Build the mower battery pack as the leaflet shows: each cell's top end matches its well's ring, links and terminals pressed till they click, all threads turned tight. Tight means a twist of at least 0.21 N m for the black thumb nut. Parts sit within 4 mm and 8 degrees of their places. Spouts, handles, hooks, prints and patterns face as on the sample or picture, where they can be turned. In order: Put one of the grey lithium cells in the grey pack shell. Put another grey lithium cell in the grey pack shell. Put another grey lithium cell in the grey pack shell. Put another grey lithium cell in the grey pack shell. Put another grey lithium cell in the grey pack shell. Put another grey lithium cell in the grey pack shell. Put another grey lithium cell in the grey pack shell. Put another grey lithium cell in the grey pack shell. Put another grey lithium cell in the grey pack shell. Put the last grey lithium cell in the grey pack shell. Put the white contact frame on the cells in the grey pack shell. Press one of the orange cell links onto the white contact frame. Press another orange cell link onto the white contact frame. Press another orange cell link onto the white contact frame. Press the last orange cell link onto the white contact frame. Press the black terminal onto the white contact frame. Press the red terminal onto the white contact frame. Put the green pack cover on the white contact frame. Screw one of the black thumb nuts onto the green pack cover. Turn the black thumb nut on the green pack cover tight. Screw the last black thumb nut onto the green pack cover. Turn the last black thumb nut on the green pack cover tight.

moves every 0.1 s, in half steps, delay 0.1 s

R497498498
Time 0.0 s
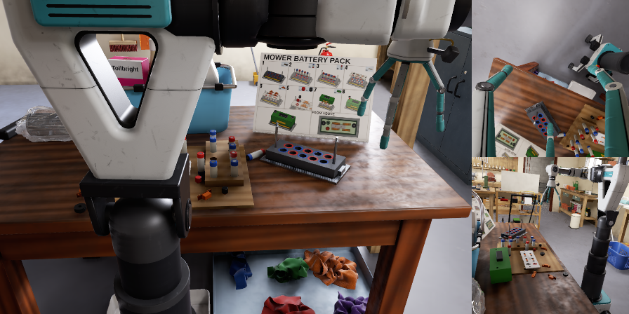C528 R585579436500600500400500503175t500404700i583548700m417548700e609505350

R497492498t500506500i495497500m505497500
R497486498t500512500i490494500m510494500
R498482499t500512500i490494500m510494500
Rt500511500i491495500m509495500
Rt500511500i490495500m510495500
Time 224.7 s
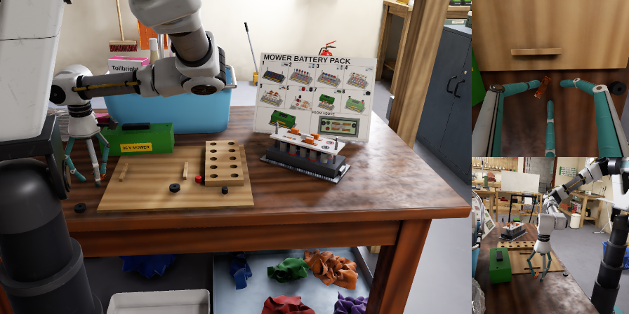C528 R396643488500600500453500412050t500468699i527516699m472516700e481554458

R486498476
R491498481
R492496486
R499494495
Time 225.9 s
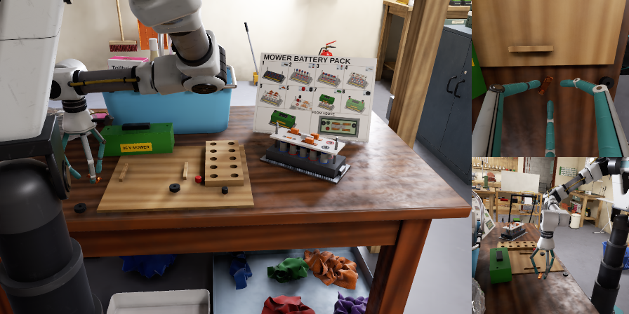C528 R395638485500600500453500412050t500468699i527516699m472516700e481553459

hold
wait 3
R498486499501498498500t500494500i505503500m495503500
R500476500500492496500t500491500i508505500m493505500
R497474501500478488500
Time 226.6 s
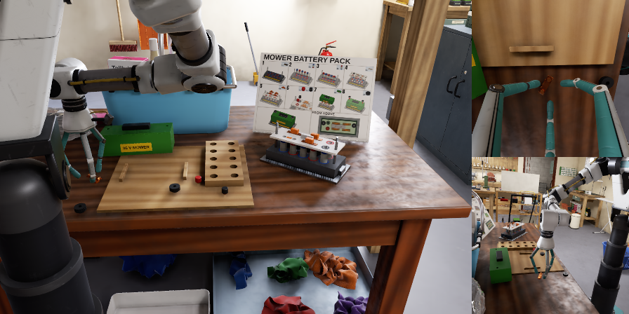C528 R395637485500600500453500412053t500467699i528516699m472516700e481553459

R497482498501462479500
R492490498500446472500
R492494498501436466500m499500500
R492494498502430464500
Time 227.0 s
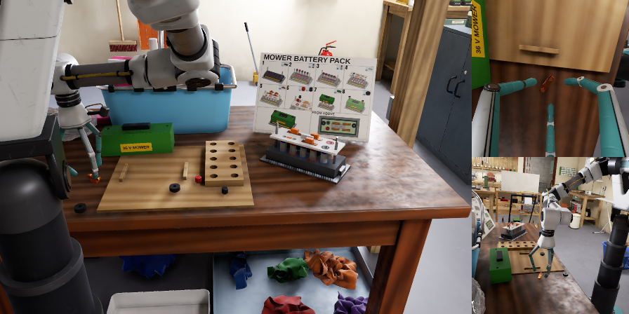C528 R395634486509600501469504405068t500460699i535520699m466520700e476550462

R493496496503428463500
R495494497501428463500
R496494495501428463500
R496496495501430463500
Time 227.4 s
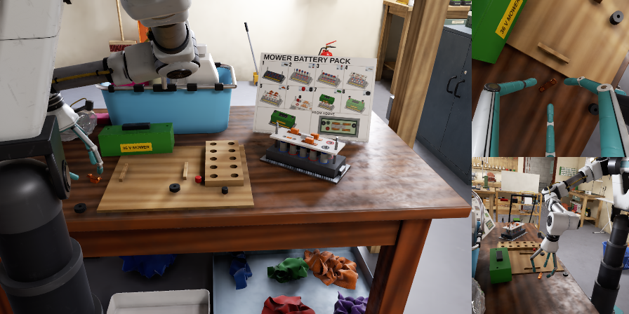C528 R395634486527596509509507401068t500460699i535520699m465520700e464546465

R497496494503428463500
R498496496503428463500
R499496495502428464500
R499498495501430463500
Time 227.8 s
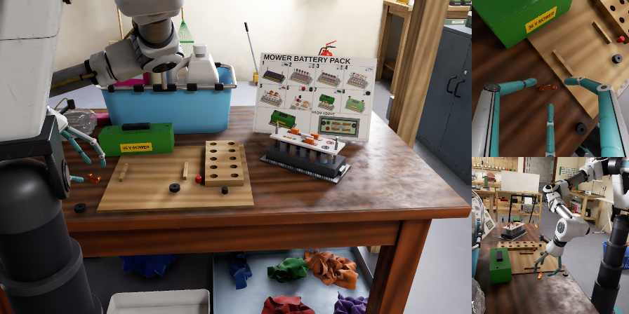C528 R395633487540589523548502412068t500460699i535520699m465520700e455543466

R499498495501430463500
R500500493501428463500
R501498494502428464500
R502500492502428464500
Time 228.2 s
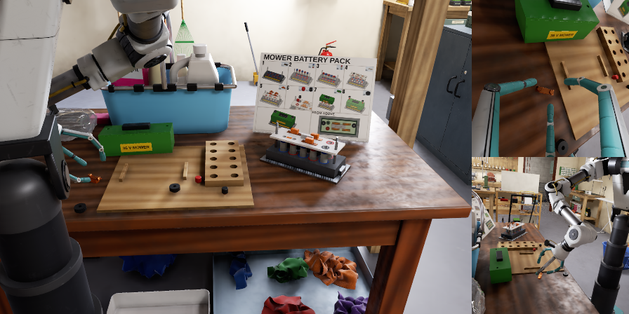C528 R396632487544580541578489438068t500460699i535520699m465520700e448540466

R502500492502430464500
R501500494501434466500
R503502495502442469500
R504506498502458478500
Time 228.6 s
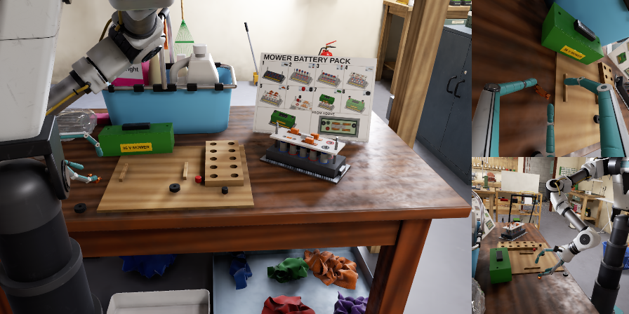C528 R396632487539571558592472472068t500460699i535520699m465520700e445537467

R504514498501474487500
R501512498
R500508500
R498502499
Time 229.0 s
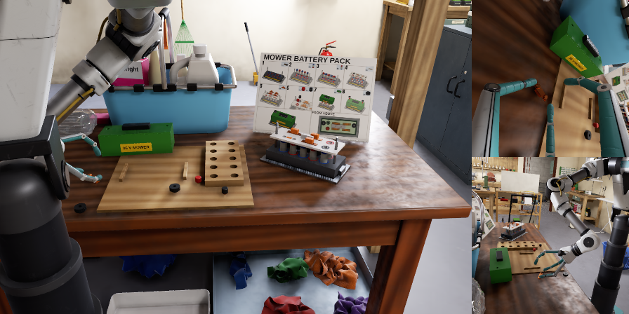C528 R396634488534567566592463489068t500460699i535520699m465520700e443536467

hold
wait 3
R502508501
R504516505
R505524508
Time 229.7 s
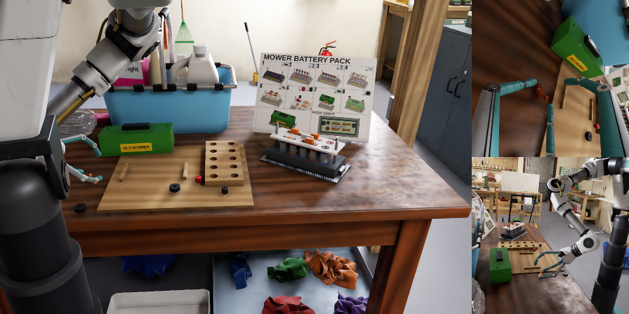C528 R396634488534567566592463490068t500460699i535520699m465520700e443536467

R504524509
R503518506
hold
hold
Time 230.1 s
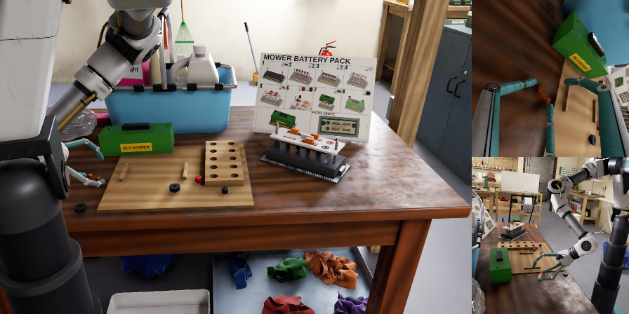C528 R397638490534567566592463490068t500460699i535520699m465520700e443538466

hold
hold
Rt500505500m505497500
hold
Rt500505500m505497500
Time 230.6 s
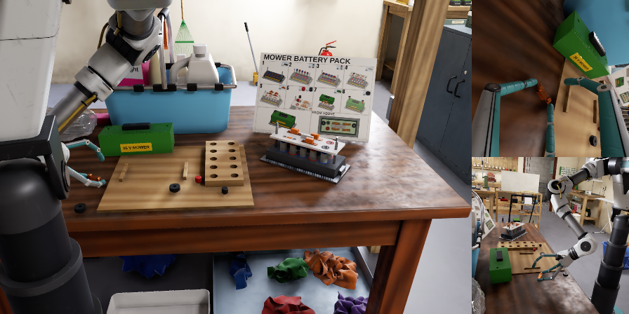C528 R397639490534567566592463490064t500462699i535520699m467519700e443538466

Rt500503500
Rm502499500
Rt500504501m503498500
Rm504497499
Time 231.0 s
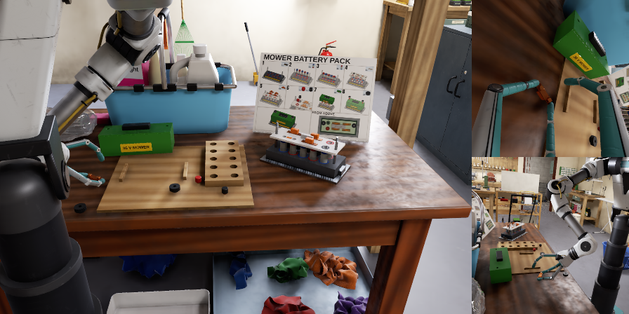C528 R397639490534567566592463490060t500465699i535520699m470518700e443538466

Rm505496499
Rm505495499
Rt500500499m500499500
Rt500498499m497502500
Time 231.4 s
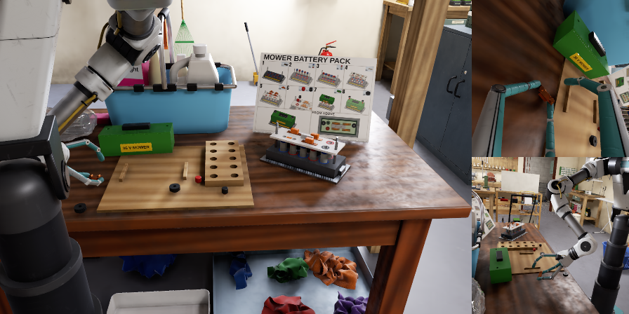C528 R397639490534567566592463490054t500469700i535520699m475514699e443538466

hold
hold
hold
hold
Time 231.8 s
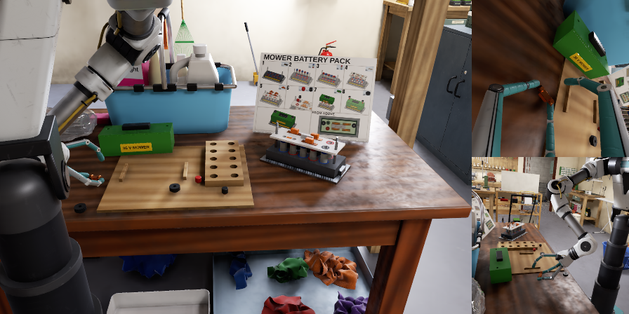C528 R397639490534567566592463490058t500467699i535520699m471516699e443538466

Rt500493500m494504500
hold
hold
hold
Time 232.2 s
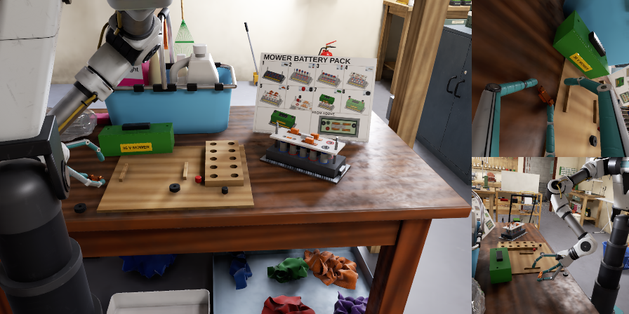C528 R397639490534567566592463490067t500460699i535520699m466519699e443538466

hold
hold
hold
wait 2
R499502497
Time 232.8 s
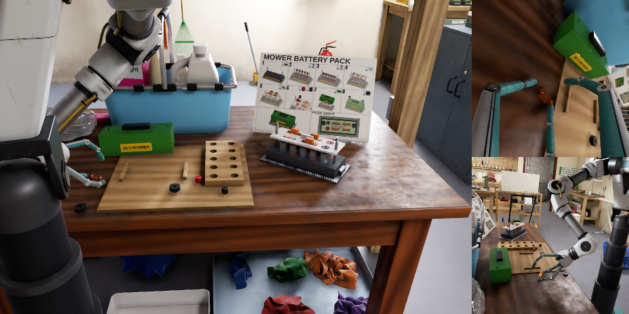C528 R397639490534567566592463490067t500460699i535520699m466520699e443538466

R499506497
R505506491
R508504486501502498500
hold
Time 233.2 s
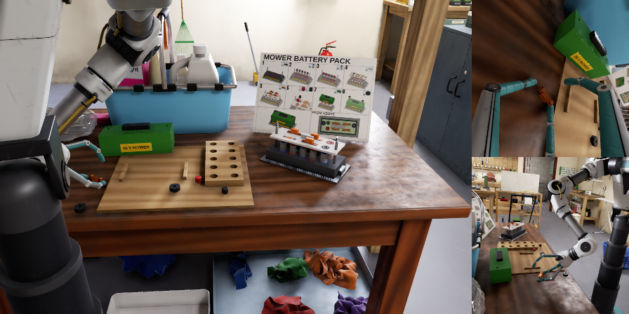C528 R397640490534567566592463490067t500460699i535520699m466520699e443539465

hold
R503500495498502499500t500500501
Rt500499501
Rt500499501
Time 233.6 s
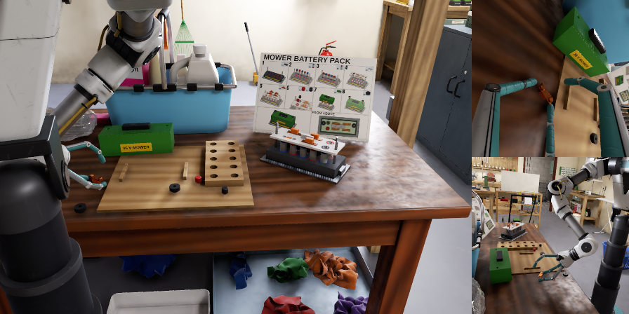C528 R398640489535566566592463489067t500460699i535520699m466520699e443539465

hold
hold
R502502497t500506499i496497500m504497500
R502504497t500512499i491494500m509495500
R502504497t500513499i490494500m510494500
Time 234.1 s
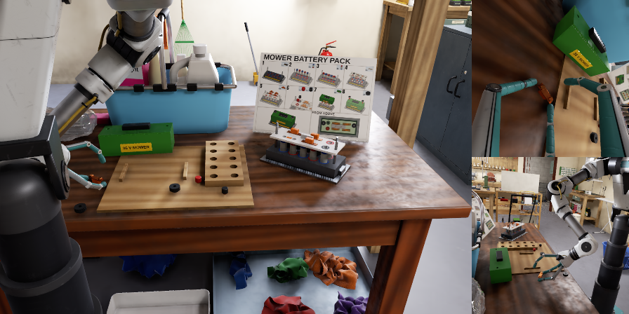C528 R398640489535567565592463488065t500461700i534520699m466519699e444539465

R499502497t500511500i490494500m510495500
Rt500511500i490494500m510495500
R499500497t500504500i490495500m509495500
Rt500504499i494497499m506496499
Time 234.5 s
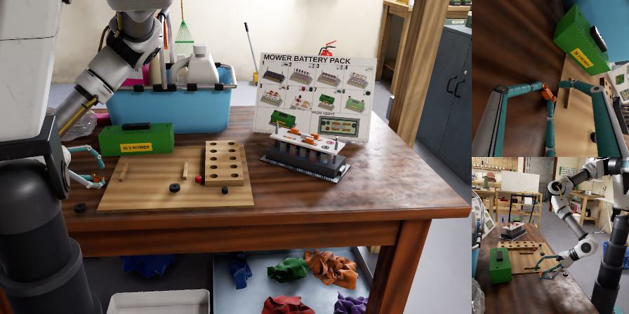C528 R399641488536567565592462488035t500478699i521512699m479512699e444540465

Rt500501500i499500500m500499500
Rt500501500i498499500m501499500
Rt500506499i492495498m509495498
Rt500510497i485491495m516491495
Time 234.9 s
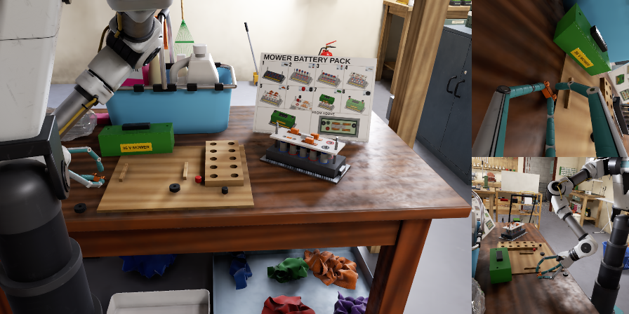C528 R399641488536567565592462488026t500480699i516509699m482510699e444540465

Rt500512496i486492494m516489494
Rt500514496i489494496m514486494
Rt500514496i493496498m512485494
Rt500510497i499499500m507487496
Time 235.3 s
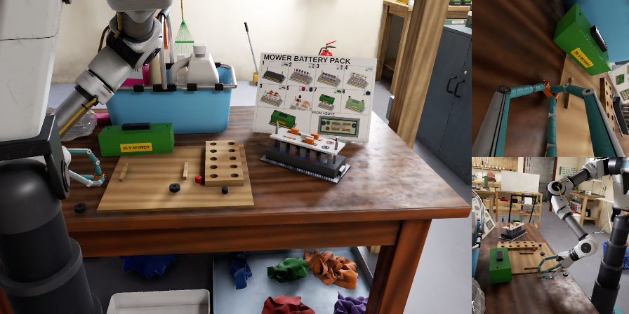C528 R399641488536567565592462488014t500482698i505503695m488511699e444540465

Rt500508498m506487497
Ri499500500m505487497
Rt500508498i499500500
Rt500508498i501500500
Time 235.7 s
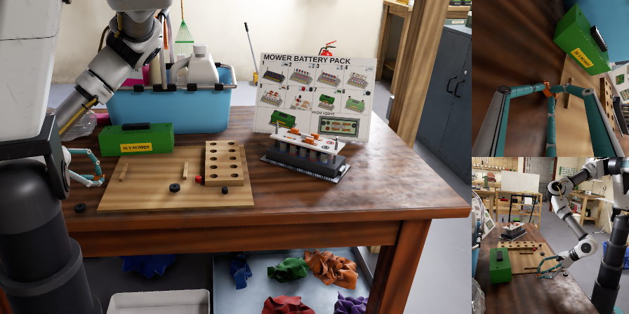C528 R399641488536567565592462488015t500481699i505503696m487511699e444540465

Ri502501501m506489497
Rt500507498i501500500m505490497
hold
Ri499500500
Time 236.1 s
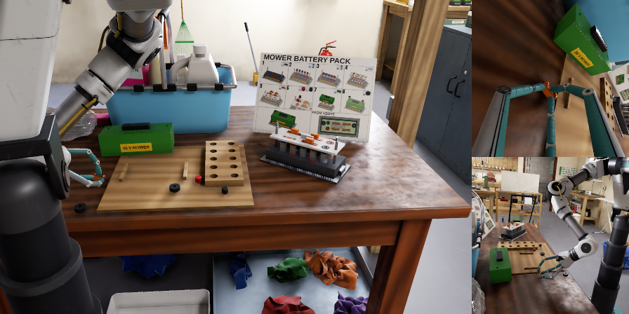C528 R399641488536567565592462488016t500481699i506504697m486510699e444540465

Rt500508498i499500500
R499488497t500509497i498499499m508489496
R499472497t500509498
R509458501498504503500t500508498
